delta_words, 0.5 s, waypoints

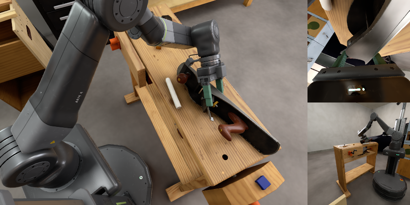R 215 548 307, 20 64 -74, 70 44 57, 75. Camera 1456, 0 88 47, 100 1 0

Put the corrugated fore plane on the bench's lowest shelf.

R right 8 away 6 tipnear 7 tipleft 8 close 10
